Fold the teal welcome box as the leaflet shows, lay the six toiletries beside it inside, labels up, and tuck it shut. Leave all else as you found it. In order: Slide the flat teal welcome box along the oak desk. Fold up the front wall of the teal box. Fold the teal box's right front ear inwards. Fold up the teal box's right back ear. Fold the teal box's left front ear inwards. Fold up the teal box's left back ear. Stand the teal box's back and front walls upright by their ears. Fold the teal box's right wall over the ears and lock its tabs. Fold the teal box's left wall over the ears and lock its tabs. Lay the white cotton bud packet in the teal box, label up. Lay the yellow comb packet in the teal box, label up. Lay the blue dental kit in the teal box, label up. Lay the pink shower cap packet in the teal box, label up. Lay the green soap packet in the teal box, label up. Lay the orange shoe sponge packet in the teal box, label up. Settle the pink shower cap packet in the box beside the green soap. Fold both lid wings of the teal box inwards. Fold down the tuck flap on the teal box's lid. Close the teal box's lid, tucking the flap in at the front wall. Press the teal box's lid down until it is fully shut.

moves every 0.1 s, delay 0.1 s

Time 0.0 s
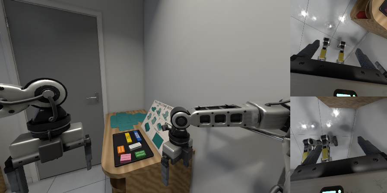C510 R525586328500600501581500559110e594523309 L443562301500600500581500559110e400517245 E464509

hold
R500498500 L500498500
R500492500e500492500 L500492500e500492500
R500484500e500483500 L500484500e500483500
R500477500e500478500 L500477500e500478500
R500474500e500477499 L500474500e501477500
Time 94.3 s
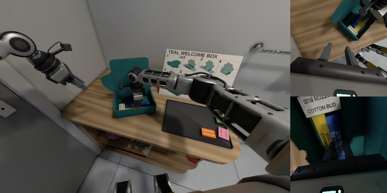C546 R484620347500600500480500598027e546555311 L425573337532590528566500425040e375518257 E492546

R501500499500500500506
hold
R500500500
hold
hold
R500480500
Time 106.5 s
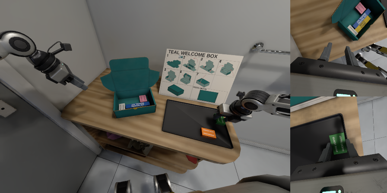C546 R599619323507597524596500472041e624531254 L425573337532591528566500425040e375518257 E492546

R499496500
R499478501
R497461502501499500500
R484459506500498500500
R469466513500496500500
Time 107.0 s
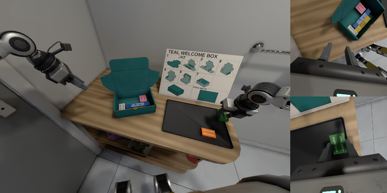C546 R596606324507597525596500474041e625528251 L425573337532590528566500425040e375518257 E492546

R457479519500494500500
R449490522500493500500
R446495523500493500500e485522547
R445496523500493500500e480521548
R445494524500493500500e476520547
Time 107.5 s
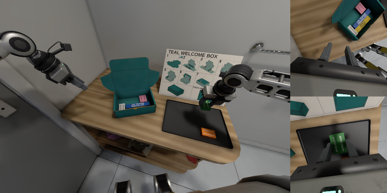C546 R565599337503597525599500488041e618540272 L425574337532591528566500425040e375518257 E492546

R445496522500493500500e471518546
R446495523501493500500
R445495522500493500500
R444495520500493501500
R444497518501494501500
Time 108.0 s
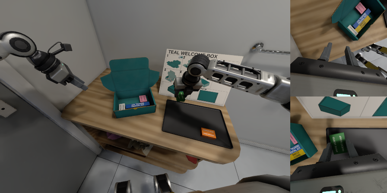C546 R538597348500597525600500499041e599548296 L425574337532591528566500425040e376518257 E492546

R443498515501494500500
R442498513500494500500e452501529
R442499510500494500500e453499524
R442500507501494500500e451499520
R441500506501494501500
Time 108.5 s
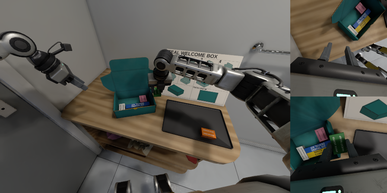C546 R506596354498597526599499511041e572549310 L425574337532591528566500425040e375518257 E492546

R441500506500494501500
R441500506500495500500
R445500505501495500500
R467500503
R490500501500499501500
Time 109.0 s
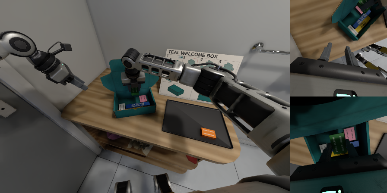C546 R477596356496597526598499519041e546548313 L425574337532590528566500425040e376518257 E492546

hold
hold
hold
hold
R500520502
R499539504
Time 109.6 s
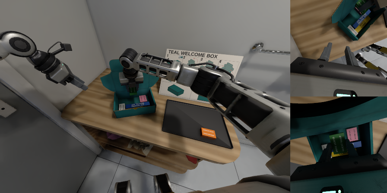C546 R477597357495597525598500520041e545550313 L425573337532591528566500425040e375518257 E492546

R499543504e495516495
R499537502
R500530501
R501523500
R505513501
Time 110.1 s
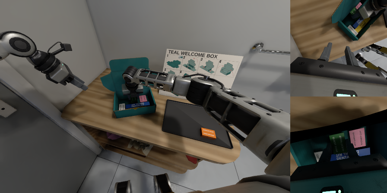C546 R477618358495597525598500519041e543558310 L425574337532591528566500425040e376518257 E492546

R508505501
R510500502
R510500502
R506500501
R502500500500500500510
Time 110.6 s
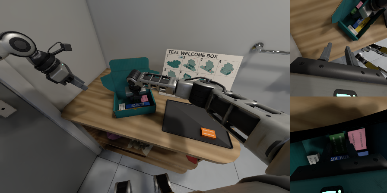C546 R481620359495597525598500520041e547559310 L425574337532590528566500425040e375518257 E492546

R500500500500500500506
hold
hold
hold
hold
R500481499
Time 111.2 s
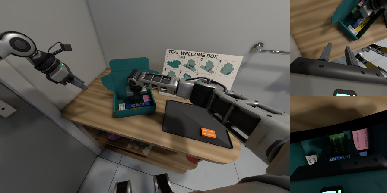C546 R481620359495597525598500520047e547559310 L425574337532591528566500425040e375518257 E492546

R501460498
R508450495e515477508
R518452493500502500500e524478506
R536468493501504500500e537487501
R552487493501506499500e550496494
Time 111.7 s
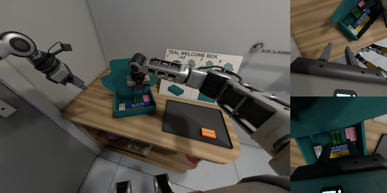C546 R490598356495596527599500517047e559550313 L425574337532590528566500425040e376518257 E492546

R560497492500506499500
R561499492500506500500
R560500489501507500500
R559501486501507500506
R557503481501507500500
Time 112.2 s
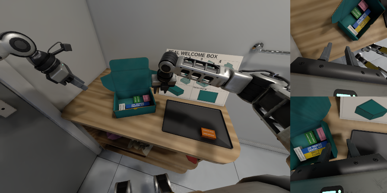C546 R523596351499596529600500505048e588550303 L425574337532590528566500425040e375518257 E492546

R556505476501508499512e547493467
R553507471501508499500
R550508467501507500507
R548509464501507500500
R547509463501507499507
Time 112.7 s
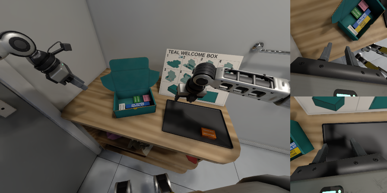C546 R552600334503595532600500490067e612545281 L425573337532590528566500425040e375518257 E492546

R546509463501507499500
R546509463501507500508
R547509463501507500500
R544508466501507500500
R526505479
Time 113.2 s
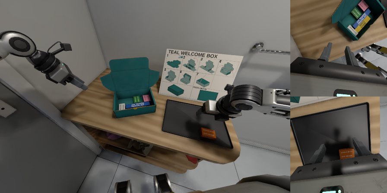C546 R577605314508594534597500477082e625529252 L425573337532590528566500425040e375518257 E492546

hold
R500501500
hold
R500502498
R495511490500501500500
